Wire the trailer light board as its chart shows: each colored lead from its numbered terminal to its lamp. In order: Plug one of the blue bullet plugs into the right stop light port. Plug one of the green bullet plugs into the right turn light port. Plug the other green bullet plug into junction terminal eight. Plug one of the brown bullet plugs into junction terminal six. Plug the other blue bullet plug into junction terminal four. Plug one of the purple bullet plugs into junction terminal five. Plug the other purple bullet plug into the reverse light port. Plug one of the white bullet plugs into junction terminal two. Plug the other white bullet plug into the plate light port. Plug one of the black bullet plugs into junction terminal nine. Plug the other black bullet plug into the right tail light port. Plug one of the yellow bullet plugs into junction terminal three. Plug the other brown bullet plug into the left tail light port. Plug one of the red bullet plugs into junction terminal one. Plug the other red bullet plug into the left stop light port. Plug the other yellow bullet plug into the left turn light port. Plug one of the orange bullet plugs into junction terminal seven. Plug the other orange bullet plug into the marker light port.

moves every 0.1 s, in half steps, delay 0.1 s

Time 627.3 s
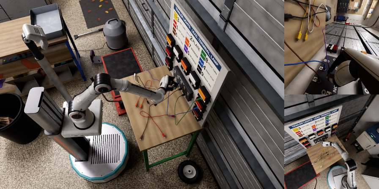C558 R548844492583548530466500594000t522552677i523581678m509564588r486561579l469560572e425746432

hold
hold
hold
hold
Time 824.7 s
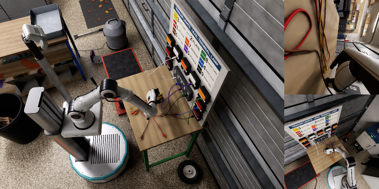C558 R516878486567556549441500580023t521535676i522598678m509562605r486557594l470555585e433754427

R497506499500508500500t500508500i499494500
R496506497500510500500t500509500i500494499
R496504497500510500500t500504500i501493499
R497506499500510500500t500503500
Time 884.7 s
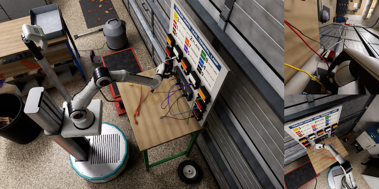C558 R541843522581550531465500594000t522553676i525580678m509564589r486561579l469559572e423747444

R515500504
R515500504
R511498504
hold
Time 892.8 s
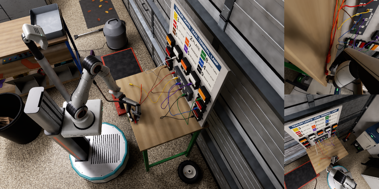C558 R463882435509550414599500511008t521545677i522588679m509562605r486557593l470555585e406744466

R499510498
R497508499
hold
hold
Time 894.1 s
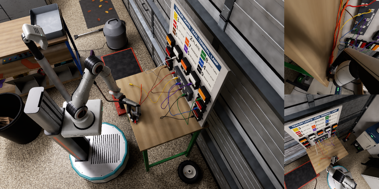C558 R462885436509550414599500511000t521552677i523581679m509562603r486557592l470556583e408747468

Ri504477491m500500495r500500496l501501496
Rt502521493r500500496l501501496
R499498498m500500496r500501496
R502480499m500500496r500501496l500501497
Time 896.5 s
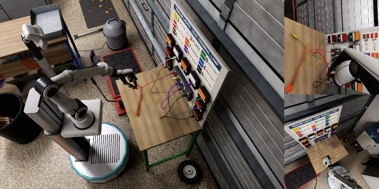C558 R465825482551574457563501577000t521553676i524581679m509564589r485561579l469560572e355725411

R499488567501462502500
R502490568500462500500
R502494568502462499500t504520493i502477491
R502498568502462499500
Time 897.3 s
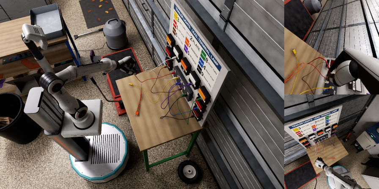C558 R467822514569571489513503599000t522553677i523581679m509564589r485561579l469560572e360724418

R518512574501462493500
R528514576503462492500
R538518575506464488500
R557522568508466485500
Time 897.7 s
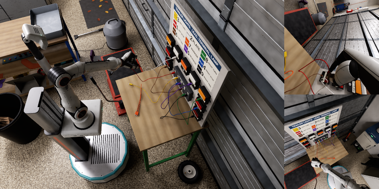C558 R471825532574567508486503599000t522553677i523581679m509564589r485561579l469560572e369723428

R576526561509470482500
R587526551509478482500
R593524542509484482500
R598518533507492488500
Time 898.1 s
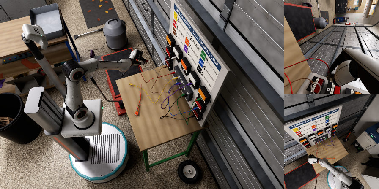C558 R488829546578557526468502595000t522553677i523581679m509564589r485561579l469560572e385727441

R600512523505498493500
R593506517
R585506515
R573506514
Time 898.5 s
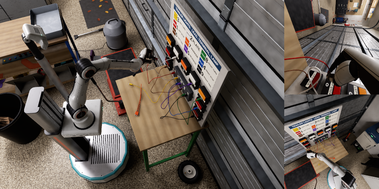C558 R509831552580552529466501594000t522553677i523581679m509564589r485561579l469560572e400734450

R560508513
R550508511
R540508510
R525506506
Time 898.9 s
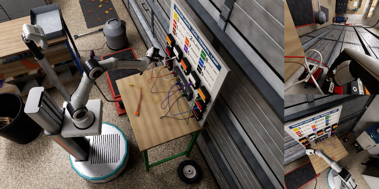C558 R521832555580552529466501594000t522553677i523581679m509564589r485561579l469560572e409741454

hold
Rt503519494i504479492
Rt502512496i503485495m500500499
Rt502509497i502488496
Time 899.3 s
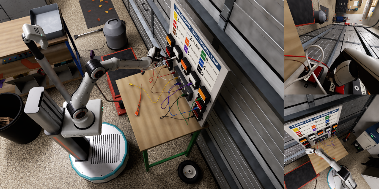C558 R524833556580552529466500594000t522552677i523581679m509564589r485561579l469560572e412743456

Rt501509497
Ri501489496
hold
hold
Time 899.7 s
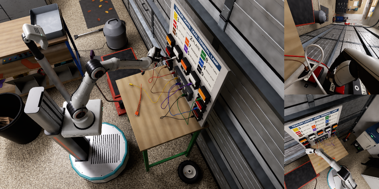C558 R524833556580552529466500594000t522551677i523580679m509564589r485561579l469560572e412743456

hold
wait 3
R502496499
R507494501
R510494502t502511497i502488496
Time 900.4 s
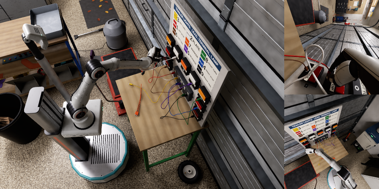C558 R524833556580552529466500594000t522551677i523580678m509564589r485561579l469560572e412743456

R510496502
R507496501
R506496499
R506496499
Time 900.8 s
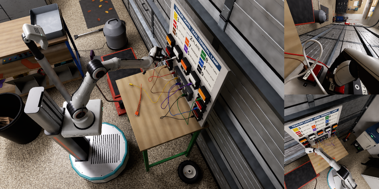C558 R526832557580552529466500594000t522551677i523580678m509564589r485561579l469560572e413744456

R504496500
R503496501
R503496501t501514496i502486495
Rt501516495i503484494
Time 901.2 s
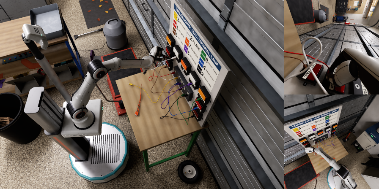C558 R528832557580552529466500594000t523551677i523580678m509564589r485561579l469560572e414745457

R502498499t501519494i503481493
Rt501521493i503479492
Rt502523492i504477491
Rt501524491
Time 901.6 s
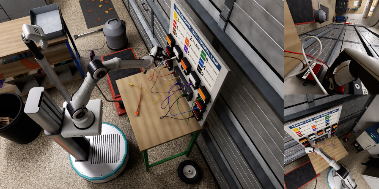C558 R528832558580552529466500594000t522551677i523580678m509564589r485561579l469560572e414745457

Rt502525491i505476490
R501500497i504475490
R504500498
R506500499i501474489
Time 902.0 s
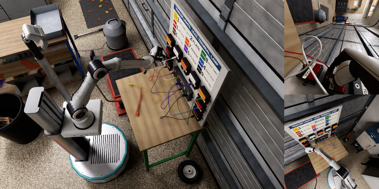C558 R528832558580552529466500594000t523552676i527580679m509564588r485561579l469560572e414745457

R507500501
R510502502
R512502501
R514500502
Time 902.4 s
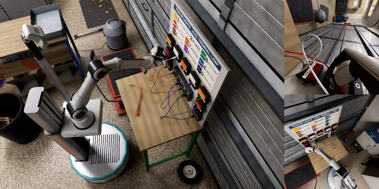C558 R529832558580552529466500594000t522552676i526580679m509564588r485561579l469560572e415746457

R515500504
R514500502
Rt503524491
R509500500502500499500
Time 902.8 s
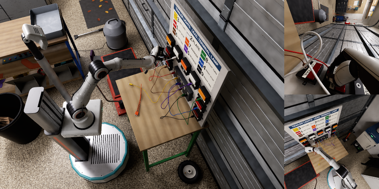C558 R530832558580552529466500594000t522552676i526580679m509564588r485561579l469560572e416747458

hold
hold
Rt504524492
R506500499
R501500497
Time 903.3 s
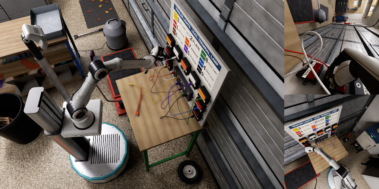C558 R530832558580552529466500594000t523552676i526580679m509564588r485561579l469560572e416747458

R498500496
R496500495
R496498495
Rt505524491
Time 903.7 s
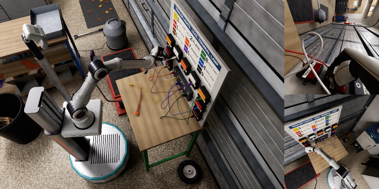C558 R530832558580552529466500594000t522553676i526580679m509564588r485561579l469560572e415746457

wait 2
Rt504516495i501482493
Rt501504499i500496499
R496498497t500499500i500501500
Rt500498500i500501500
Rt500498500i500501500
Rt500498500i500502500
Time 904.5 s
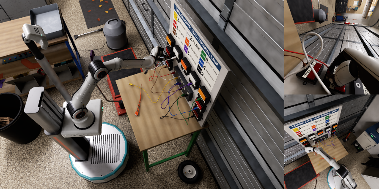C558 R529832558580552529466500594002t522550677i526583679m509564588r485561579l469560572e415746457

Rt501494500i499507499m500499504r500499502l500499502
Rt500492500i497509499m500499508r501495505l501496504
Ri497507499m500500510r500497509l500498506
Ri497503500m500500509r500499505l502497505
Rm500500503r500500504l501499507
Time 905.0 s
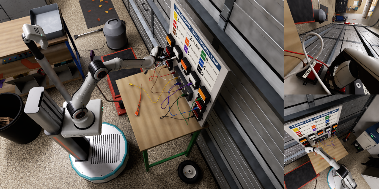C558 R529832558580552529466500594013t522543677i524591678m509563596r486557584l469557576e415746457

Rm500500503r500500503l501499506
Ri499499500m500500503
Rr500500503
Rm500500503r500500503l501500501
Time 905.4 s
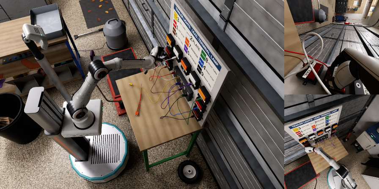C558 R529832558580552529466500594014t522542677i522592678m509563601r486557590l469555583e415746457

Rm500500502r500500503
R489498496m500499502r500500503
R466496490m499499502
R439494480
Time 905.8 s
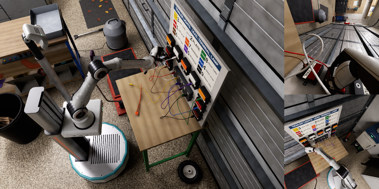C558 R528832558580552529466500594014t522542677i522591678m509562604r486557593l470555584e415746457

R417492476
R405492473
R398494472
R397496470498498501500
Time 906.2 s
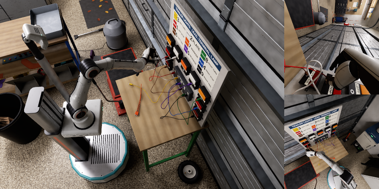C558 R510831552581551529466500594013t522542677i522591678m509562605r486557594l470555584e404737452

R397498470498492501500i501500500
R407500469499484503500m499500500
R427502473499474503500
R449504478501466502500
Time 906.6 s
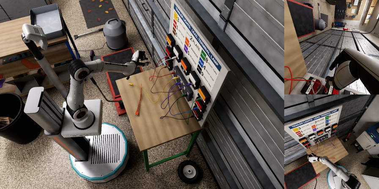C558 R489830547578551536458500591013t522542677i523591678m508562605r486557594l470555584e392730445

R459506480499462503500
R463506482499462503500
R463506482498462501500m499500500
R463508482498462501500
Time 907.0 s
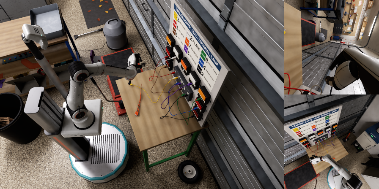C558 R479832544565551556435500576013t522542677i523591678m508562606r486557594l470555584e392729441

R464508482499462503500i501500500
R464510482499462503500m499500500
R466510481501462502500m498500500
R467512483501462502500i501501500
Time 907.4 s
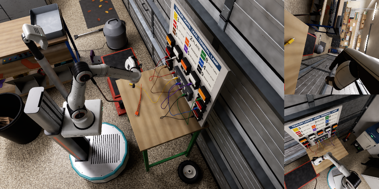C558 R471833541547551572417500555013t522542677i524590678m507562606r486557594l470555584e397731441

R469514482500462500500i501501500
R471518481498462501500i501501500
R473520480498462501500i501501500m499500500
R477524480501462502500
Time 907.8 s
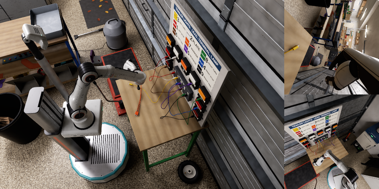C558 R463836538525551582405500530013t522542677i526590678m505562606r486557594l470555584e404734443

R479528479501462502500m499500500
R482530477500462500500m499500500
R487532477500462500500i501501500
R490536478498462501500m498500500
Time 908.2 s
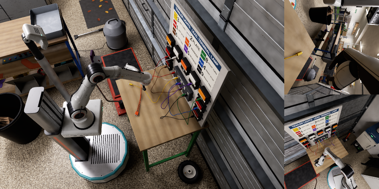C558 R457842534502550586400500502013t522542677i527590678m505562606r486557594l470555584e414741446

R495538480498462501500
R498538481500464500500
R500538482500464500500i501501500m499500499
R500538482500464500500m498500499
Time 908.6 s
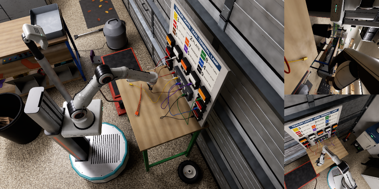C558 R455851530477550583403499474013t522542677i528590678m503562606r486557594l470555584e424751451

R501540484500464500500
R499542485499466498500i500501500
R500544487499468498500i500501500m498500500
R498546487499474498500i501501500
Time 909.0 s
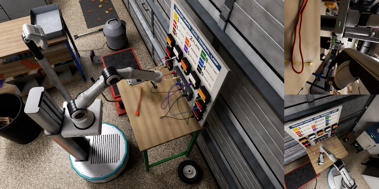C558 R454859527456550575414500450014t522542677i530591678m502562605r486557594l470555584e432763458

R497552488499484498500
R496554491500492500500
R499548494m499500500
R500534496499500498500
